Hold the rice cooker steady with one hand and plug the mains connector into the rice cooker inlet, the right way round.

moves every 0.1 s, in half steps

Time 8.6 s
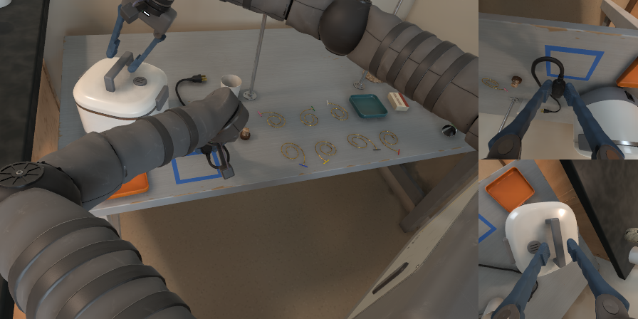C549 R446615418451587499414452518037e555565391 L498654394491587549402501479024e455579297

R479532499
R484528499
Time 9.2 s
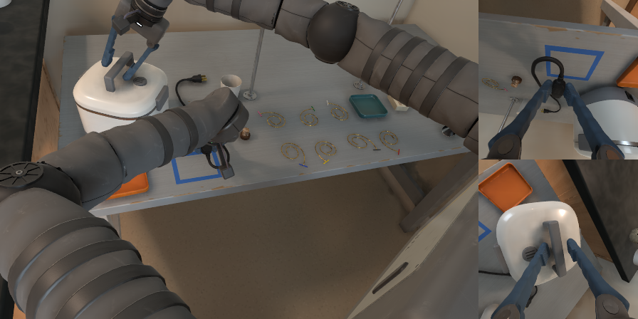C549 R442621418452588500414453519037e551567388 L498654394491587549402502479024e455579297

R500500500
hold
R500500500500500500463
hold
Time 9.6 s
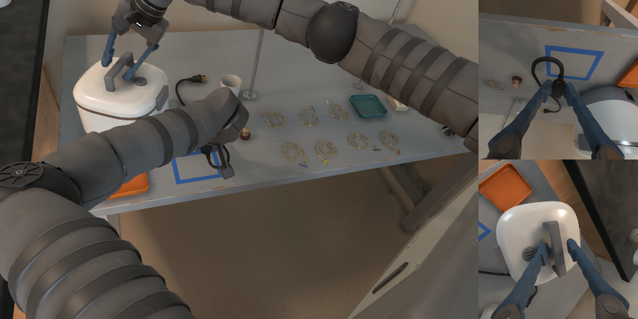C549 R442621418452588500414453519037e551567388 L498654394491587549402502479024e455579297

hold
hold
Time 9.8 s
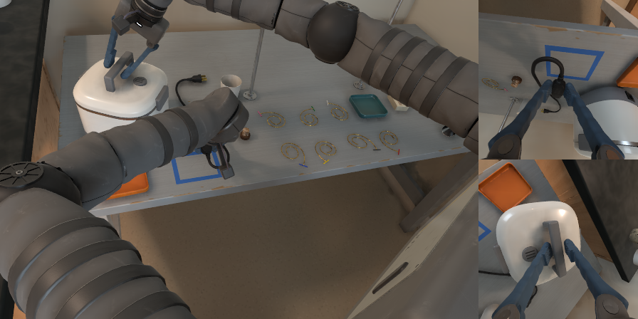C549 R442621418452588500414453519017e551567388 L498654394491587549402502479024e455579297

hold
hold
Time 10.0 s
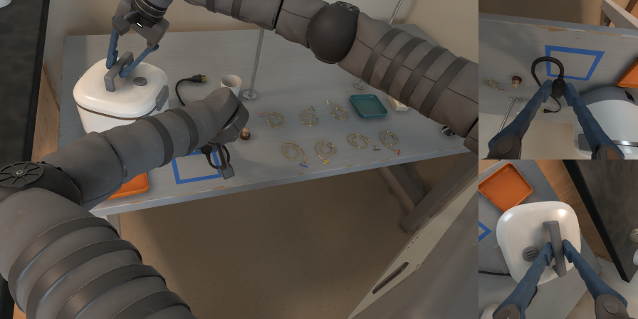C549 R442621418452588500414453519016e551567388 L498654394491587549402502479024e455579297

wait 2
R500496500
R501492501
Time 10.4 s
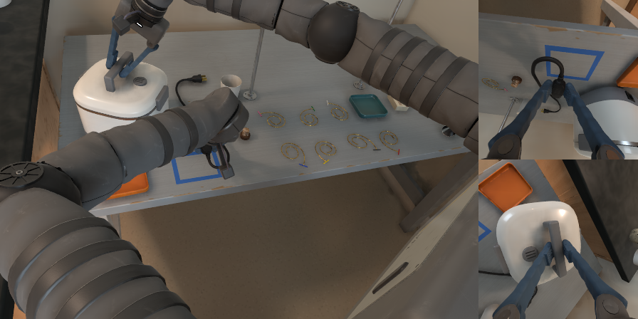C549 R442621418452588500414453519016e551567388 L498654394491587549402502479024e455579297

R508486500500494500500
R518482501500488500500
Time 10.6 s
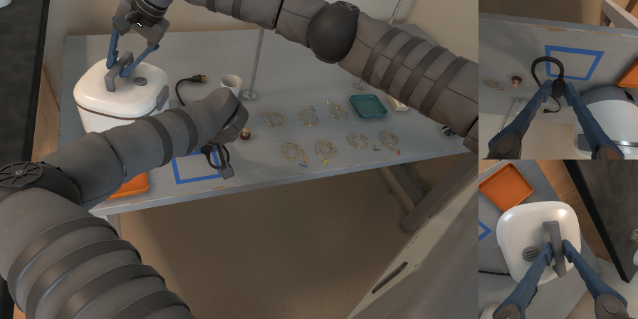C549 R443621418452588499413453518016e551567388 L498654394491587549402502479024e455579297

R535480504500476500500
R550480504499466501500
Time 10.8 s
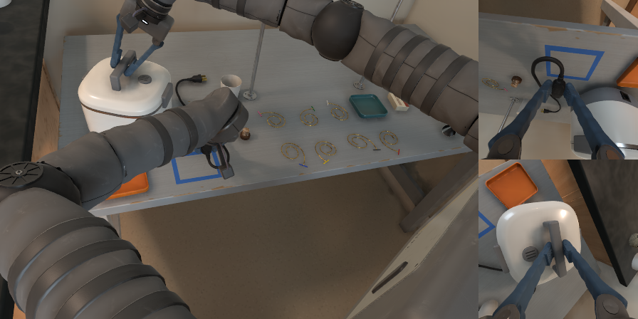C549 R446619418453588496412453511016e553567390 L498654394491587549402502479024e455579297

R558486506499460501500
R561484506499460501500
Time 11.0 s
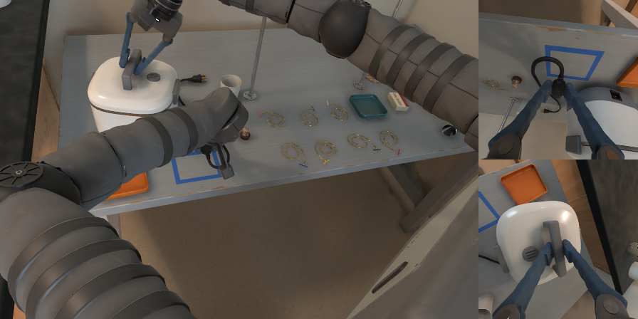C549 R450619419453588491412453503016e557567393 L498654394491587549402502479024e455579297

R550486504500468500500
R535486501500478500500
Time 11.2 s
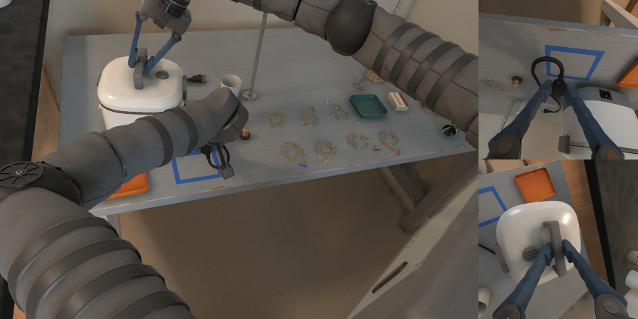C549 R454618419454588486412453493016e561566395 L498654394491587549402502479024e455579297

R520490500
hold
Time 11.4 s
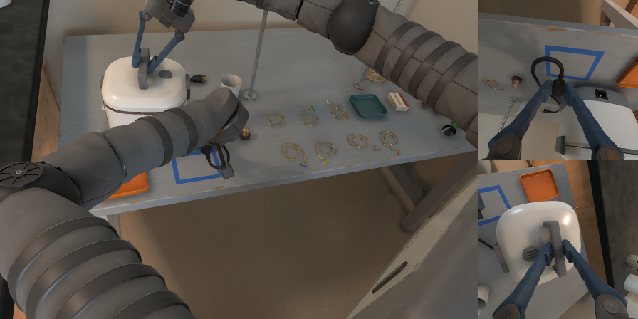C549 R456618419455588484412453489016e562566396 L498654394491587549402502479024e455579297

hold
hold
R501498501
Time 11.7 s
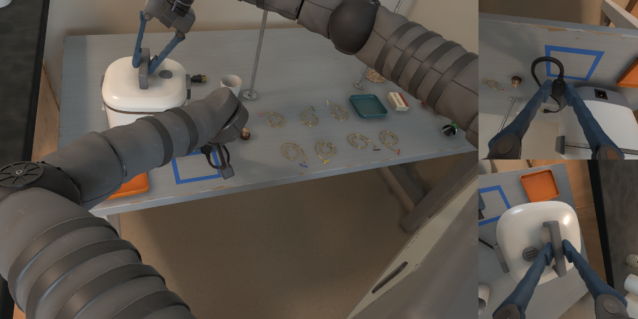C549 R457618419455588484412453489016e562566396 L498654394491587549402502479024e455579297

R501502501
R503512500
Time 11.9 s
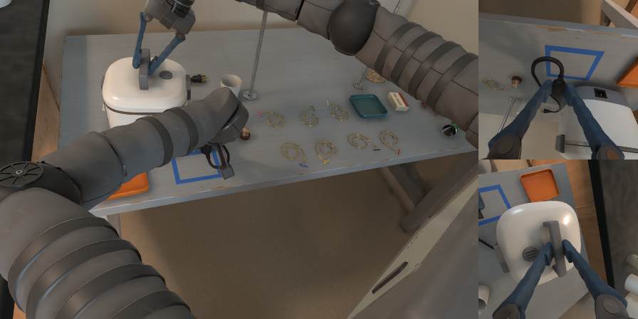C549 R457619420455588484412453489016e562567396 L498654394491587549402502479024e455579297

R501518499
R503522500
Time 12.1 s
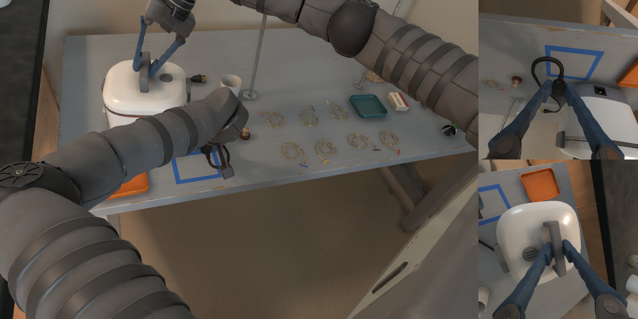C549 R456621419455588484412453489016e562568396 L498654394491587549402502479024e455579297

R503524500
R506530503
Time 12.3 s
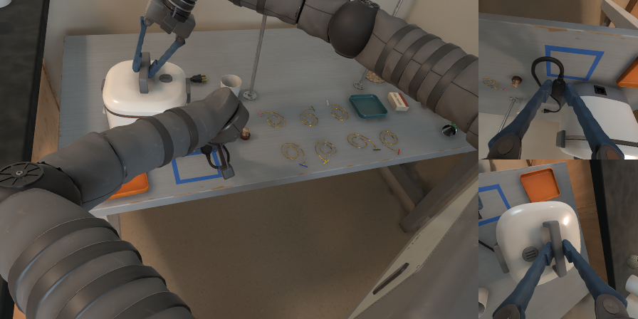C549 R456621419454587484413452489016e562568396 L498654394491587549402501479024e455579297

R506532503
R506534503
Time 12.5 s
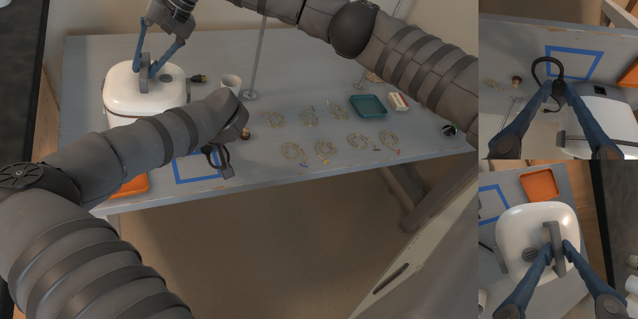C549 R456621419454587484413452489015e563569396 L498654394491587549402502479024e455579297

hold
hold
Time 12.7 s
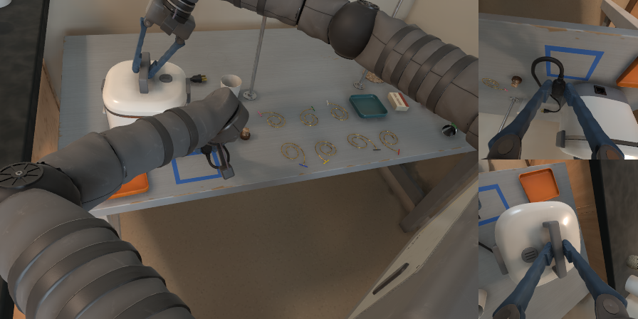C549 R456621419454587484413452489015e563569396 L498654394491587549402502479024e455579297

hold
hold
L490498493
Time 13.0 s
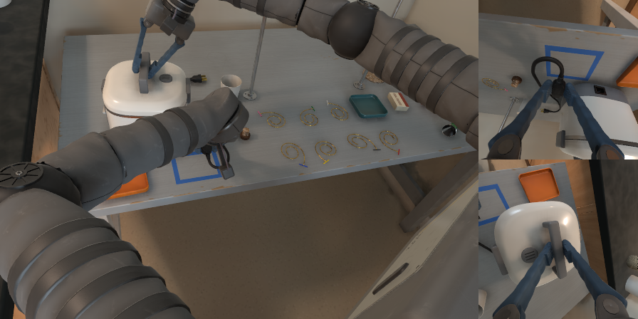C549 R456621419454587484413452489014e563569396 L498654394491587549402502479024e455579297

L479496485500502500500
L456492468500506497500
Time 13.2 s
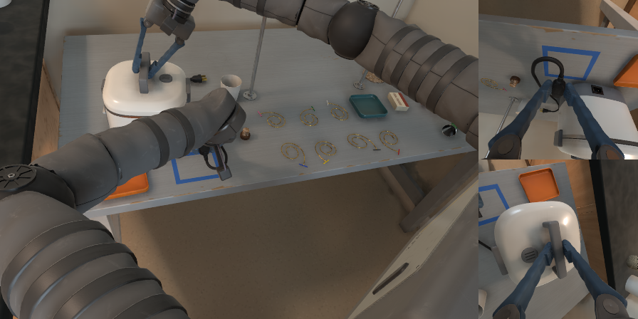C549 R456621419454587484413452489014e563569396 L496654392491586549402501479024e454579296

L437488453501508496500
L416484440500510494500
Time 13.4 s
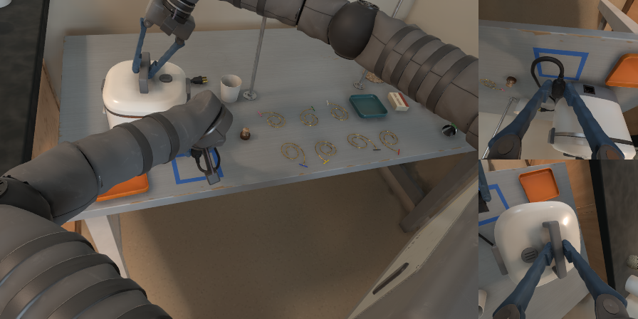C549 R456621419454587484413452489014e563569396 L490653388493586550402503482024e450578291

L407482438500510494500
L405480443500510494500
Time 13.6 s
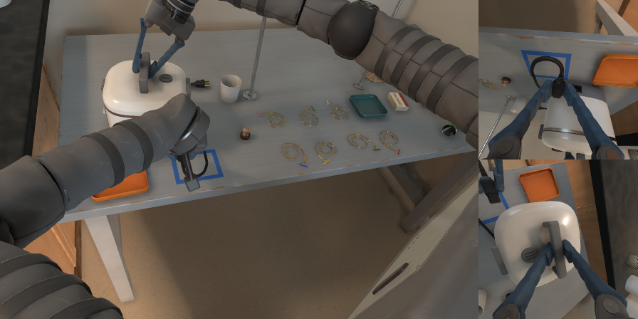C549 R456621419454587484413452489014e563569396 L482651383496586550401504485024e444577283

L409482456501510496500
L426488481500508497500e474496444
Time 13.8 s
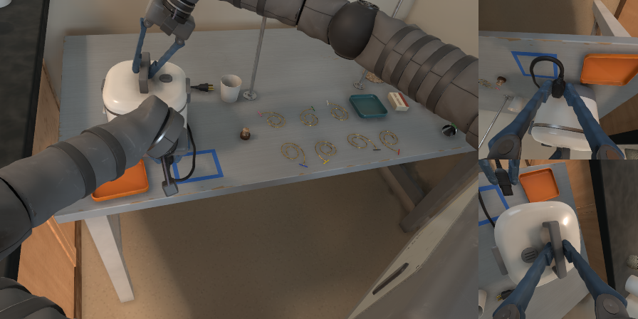C549 R456621419454587484413452489014e563569396 L476650379498586551401505487024e439575275

L444496506
L468512524499502499500
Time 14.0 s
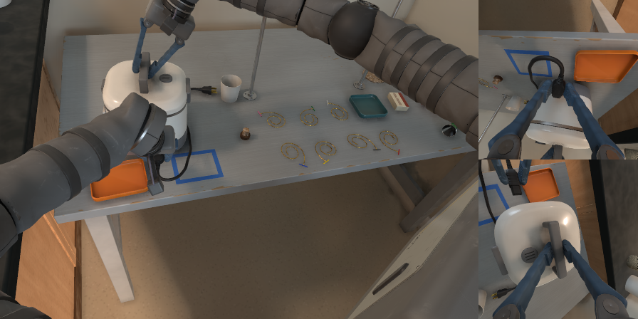C549 R456621419454587484413452489014e563569396 L471649379500586551401506489024e438575272

L483526529
L495540520
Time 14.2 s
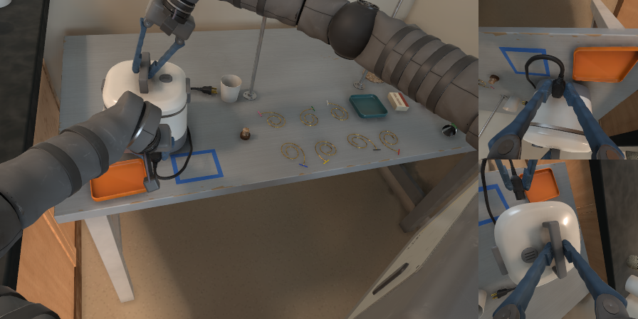C549 R456621419454587484413452489014e563569396 L469651382500587550401507490024e439576273

L499548513501500501500
L499550504
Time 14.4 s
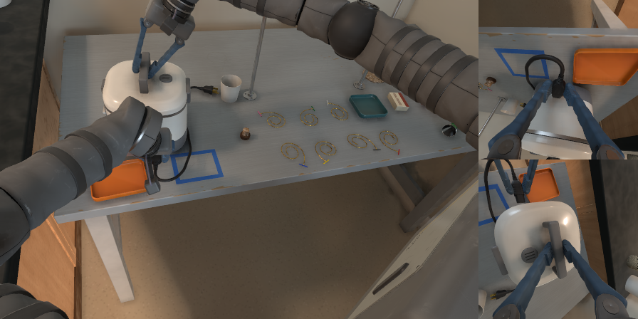C549 R456621419454587484413452489014e563569396 L469655383500586550401506490024e440578274

L500550500
L500538500
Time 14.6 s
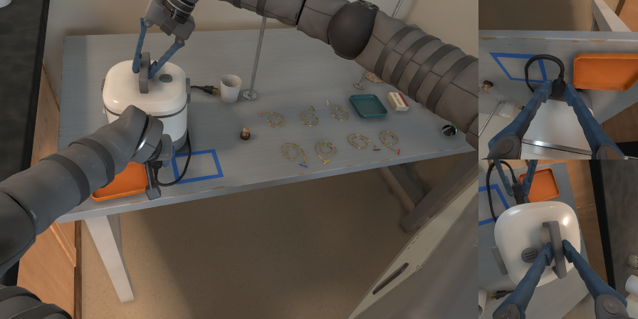C549 R456621419454587484413452489014e563569396 L469660383500586551401506490024e440581274

L500528500
hold
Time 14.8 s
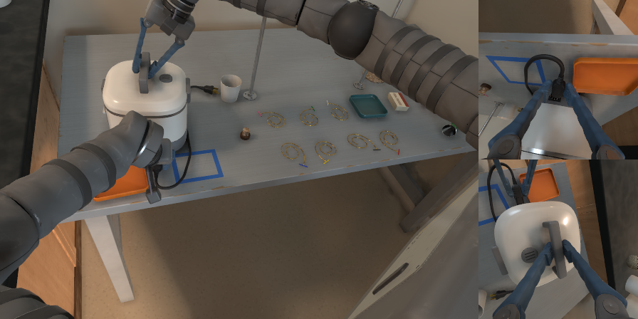C549 R456621419454587484413452489014e563569396 L469662383500586551401506490024e441583274

hold
hold
L503502506
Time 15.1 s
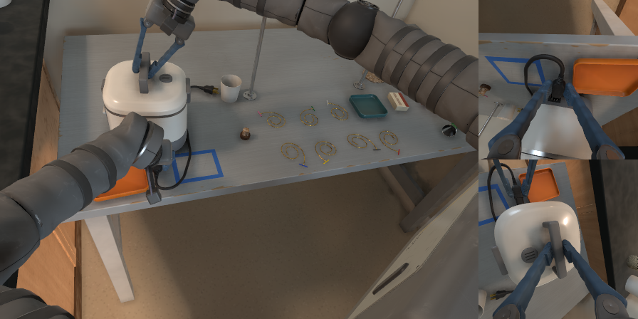C549 R456621419454587484413452489014e563569396 L469662383500586551401506490024e441583275

L503504511499502499500
L503504514
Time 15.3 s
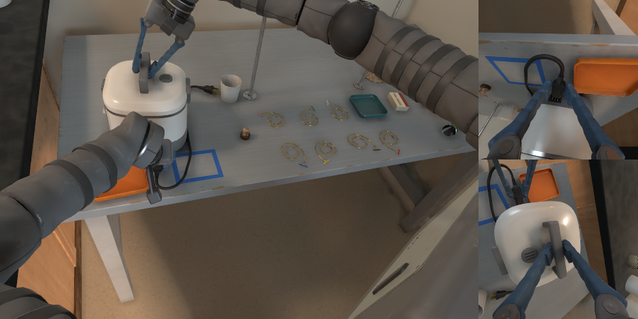C549 R456621419454587484413452489014e563569396 L469662383500586551401506490024e441583275

L499502516
L499500516
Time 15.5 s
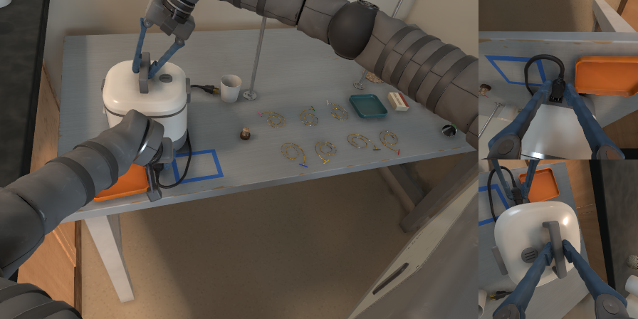C549 R456621419454587484413452489014e563569396 L469663384501587550401506491024e442583276

L499500516
L499500516
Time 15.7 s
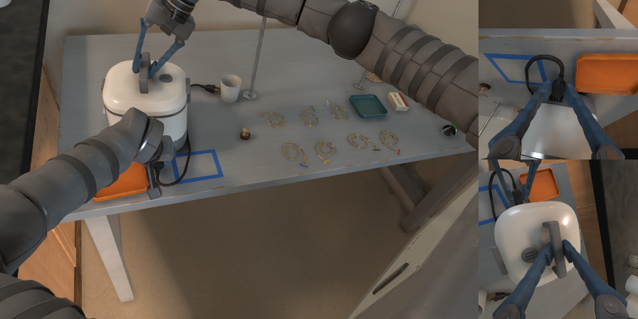C549 R456621419454587484413452489014e563569396 L469663386501587550401507491024e442583277

L497500514
L499500513
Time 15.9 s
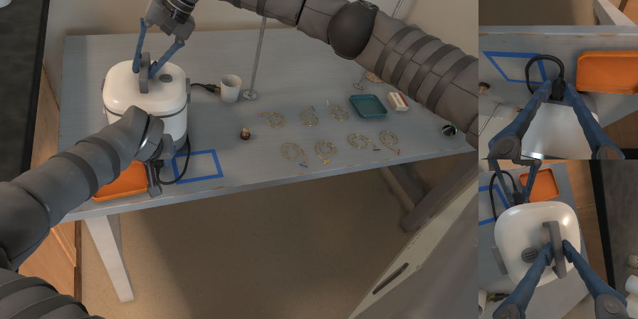C549 R456621419454587484413452489014e563569396 L469663387501587550401507491024e443583278

L497500514
L499500516
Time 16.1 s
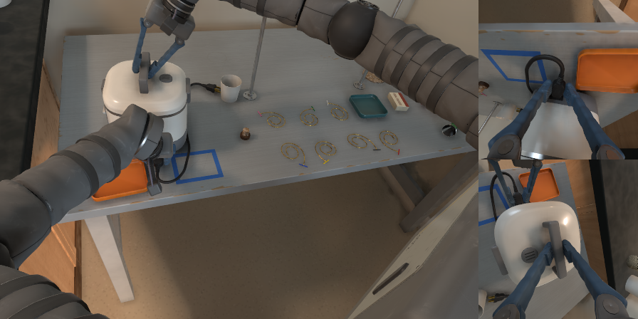C549 R456621419454587484413452489014e563569396 L469663388501587550401507491024e443583279

L499500518
L497500523
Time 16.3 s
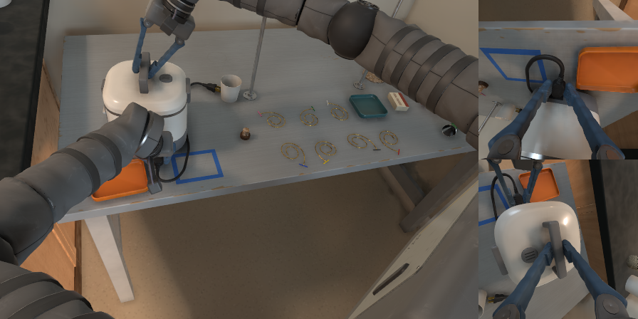C549 R456621419454587484413452489014e563569396 L469663388501587550401506490024e444583280

L497500525
L498500528
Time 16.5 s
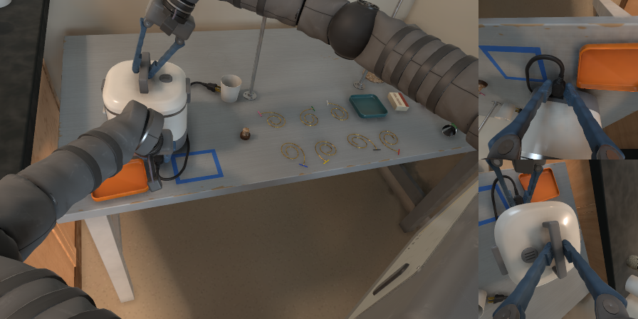C549 R456621419454587484413452489014e563569396 L469663390501587549401506490024e444583281

L496500530
L498500534
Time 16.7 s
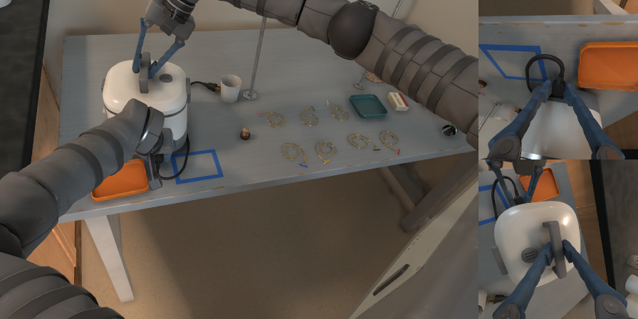C549 R456622419454587484413452490014e563569396 L468663391501587549401506490024e445583282

R507526501500498497500 L496498535
L498498534
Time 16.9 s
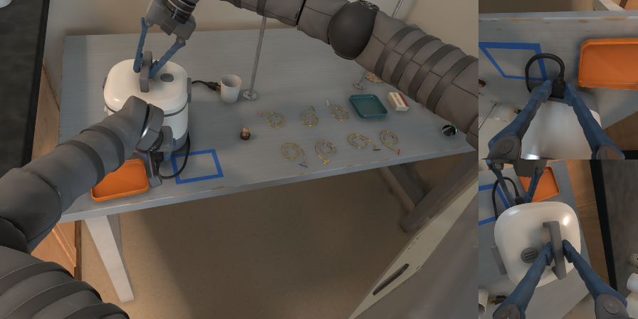C549 R457622420454587484413452491014e563569396 L468663392501588548401506490024e446583283

L496498535
L498498534
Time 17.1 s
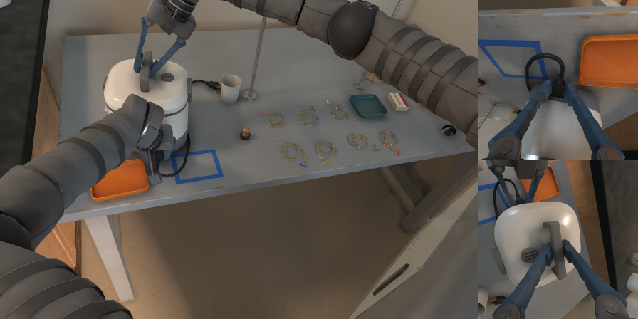C549 R457622420454587484413452491014e562569396 L468663393501588548401507490024e446583284

L498498534
hold
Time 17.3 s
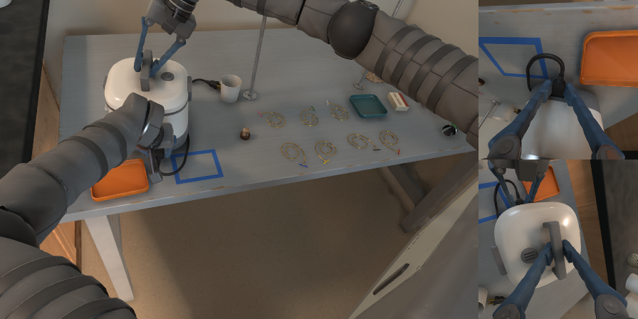C549 R457621421454587484413452489014e562569396 L468663394501588548401507491024e447583285

hold
R506528491 L496496518
hold
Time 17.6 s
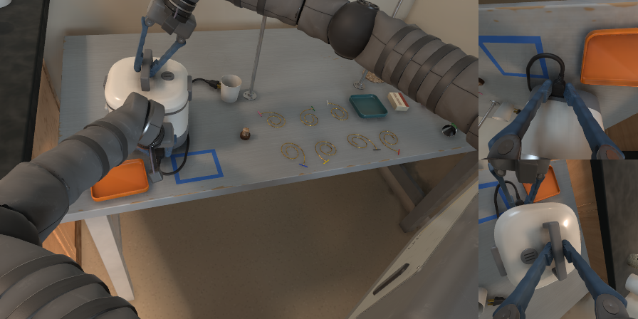C549 R457622420454587484413452489013e562569396 L469663395501587548401507491024e447583286

hold
L496496513
R504526493 L496496507
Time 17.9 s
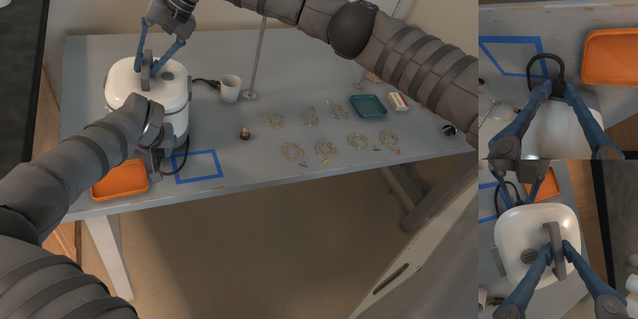C549 R457622420454587484413452489013e562569396 L469663395501587549401507491024e447583286

R504516496 L496496501
R503506497 L499496496
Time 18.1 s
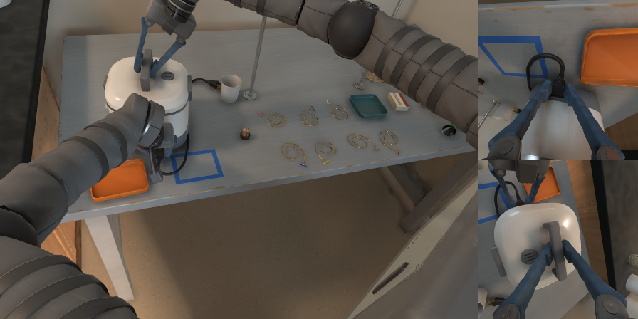C549 R457622420454587484413452489013e562569396 L469663395501587549401506491024e447583285

R504504499
hold
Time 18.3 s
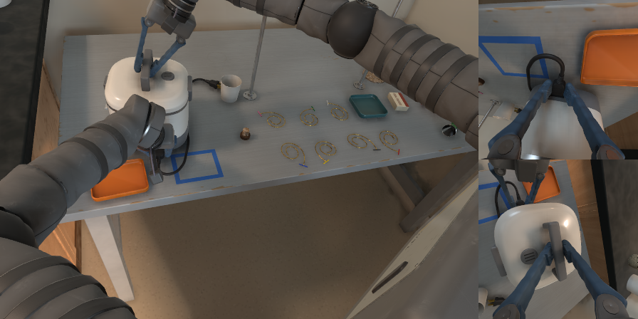C549 R457622420454587484413452489013e562568396 L469663395501587550401506491024e447583285

L499496496
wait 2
L500500500500500500500
